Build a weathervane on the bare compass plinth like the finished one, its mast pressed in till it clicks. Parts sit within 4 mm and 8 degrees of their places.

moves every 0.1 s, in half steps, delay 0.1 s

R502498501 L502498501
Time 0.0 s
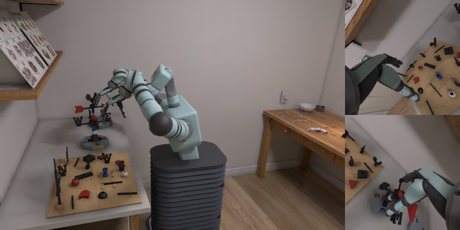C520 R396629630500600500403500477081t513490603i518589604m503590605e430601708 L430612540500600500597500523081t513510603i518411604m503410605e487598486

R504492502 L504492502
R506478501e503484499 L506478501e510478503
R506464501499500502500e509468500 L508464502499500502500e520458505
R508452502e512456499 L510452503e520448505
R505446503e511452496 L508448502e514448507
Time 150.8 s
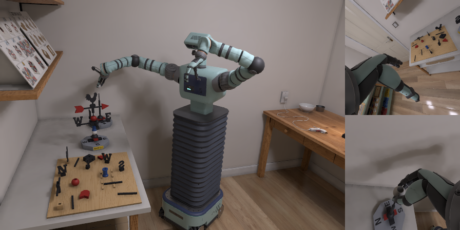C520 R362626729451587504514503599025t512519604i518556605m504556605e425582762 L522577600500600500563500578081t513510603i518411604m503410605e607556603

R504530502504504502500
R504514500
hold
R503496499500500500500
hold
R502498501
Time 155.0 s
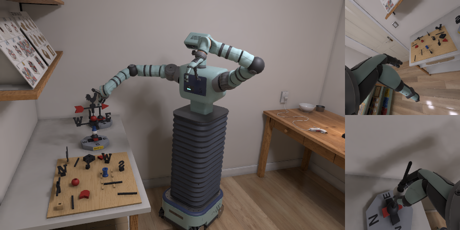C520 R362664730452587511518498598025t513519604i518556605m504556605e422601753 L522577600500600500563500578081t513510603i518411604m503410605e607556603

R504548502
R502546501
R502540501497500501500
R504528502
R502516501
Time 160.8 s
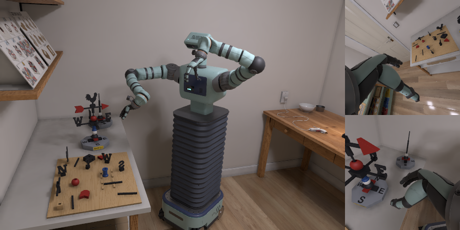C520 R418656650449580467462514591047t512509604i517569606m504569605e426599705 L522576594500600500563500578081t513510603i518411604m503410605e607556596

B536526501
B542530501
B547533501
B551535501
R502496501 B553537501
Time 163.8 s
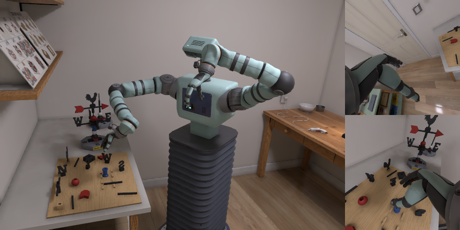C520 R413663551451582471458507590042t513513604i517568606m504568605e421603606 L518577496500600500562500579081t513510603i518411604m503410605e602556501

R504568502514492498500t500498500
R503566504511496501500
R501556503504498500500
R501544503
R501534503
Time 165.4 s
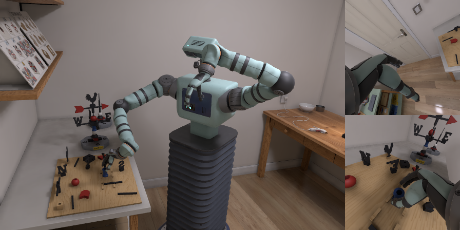C520 R413690551453585476455500589044t513511604i517568606m504568605e428624603 L518577496500600500562500579081t513510603i518411604m503410605e602556501

R502520501
R501510503
R501502503
hold
hold
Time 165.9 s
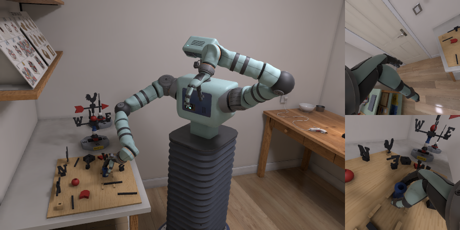C520 R413694551453585476455500589044t513511604i517568606m504568605e429626603 L518577496500600500562500579081t513510603i518411604m503410605e602556501

hold
hold
hold
R499496502
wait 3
Rt500505500i500495500m500495500
hold
R501498503i500495500m500495500
Rt500504500i500493500m500495500
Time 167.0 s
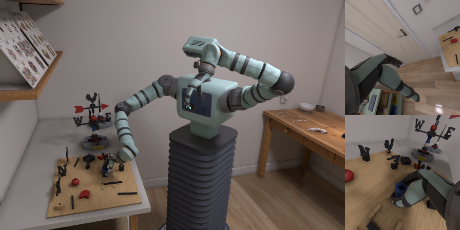C520 R413694551453585476455500589036t513515604i517564606m504564605e429626603 L518577496500600500562500579081t513510603i518411604m503410605e602556501

Rt500504500i500493500m500495500
Ri500493500m500495500
Rt500504500i500493499m500495500
Rt500504500i500493500m500495500
Rt500504500i500494500m500495500
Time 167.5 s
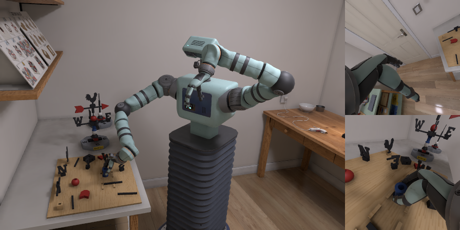C520 R413694551453585476455500589023t513520604i517554605m504556605e429626603 L518577496500600500562500579081t513510603i518411604m503410605e602556501

Rt500504500i500495500m500495500
Rt500499500m500495500
Rt500499500i500499499m500495500
Rt500504499i500496499m500499499
Rt501511498i500494498m500499499
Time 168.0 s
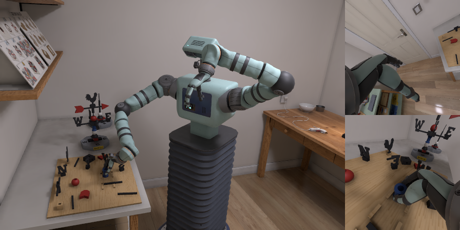C520 R413694551453585476455500589018t513520605i517550606m504551606e429626603 L518577496500600500562500579081t513510603i518411604m503410605e602556501

Rt501516496i500491497m500498498
Rt501516496m500496498
R501486503i499490497
R501470503
R498448504
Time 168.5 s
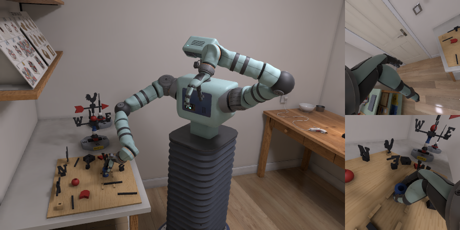C520 R413693551453585476455500589015t513522604i518549605m503551605e429625603 L518577496500600500562500579081t513510603i518411604m503410605e602556501

R496424504
R489412512e473448518
R478412525
R471428530
R471454530
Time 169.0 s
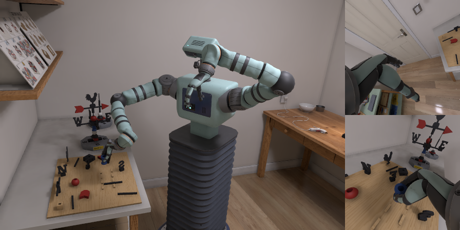C520 R410672554453585475454500589015t512522604i517548606m503551605e420610610 L518577496500600500562500578081t513510603i518411604m503410605e602556501

R478476522
R490490511
hold
hold
hold
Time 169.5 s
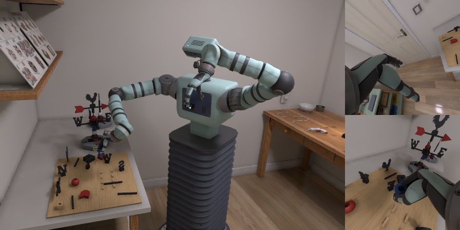C520 R406668558453585476454500589015t512522604i517548606m503551605e419608613 L518577496500600500562500579081t513510603i518411604m503410605e602556501

B498499500
R501498503 B492495500
B484490500
B476485500
B468480500
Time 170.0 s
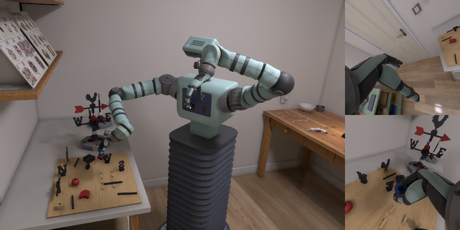C520 R406668562453585476455500589015t512522604i517548606m503551605e420607621 L518578500500600501562499578081t513510603i518411604m503410605e603556508

B460476501
B454472501
B450469500
B446467500
B444466501
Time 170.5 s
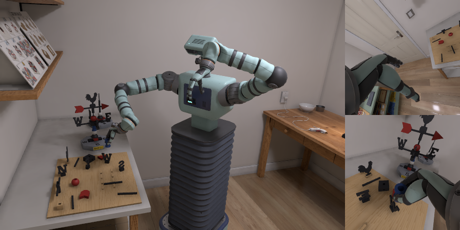C520 R410668592453585476454500589015t512522604i517548606m503551605e423608650 L522577530500600500562500579081t513510603i518411604m503410605e607556538

B443465501
B443465500
B444466500
B447468500
Rt503515496m500496499 B452470500
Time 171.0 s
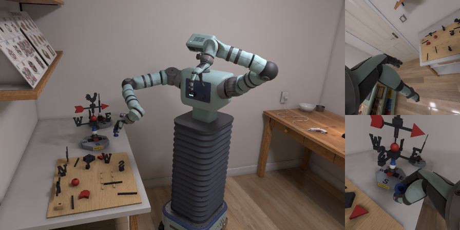C520 R414668628453585476454500589015t512522604i517548606m503551605e428608686 L526577567500600500562500579081t513510603i518411604m503410605e611556574

B457473501
B463478501
B470482500
B478486500
B486491500
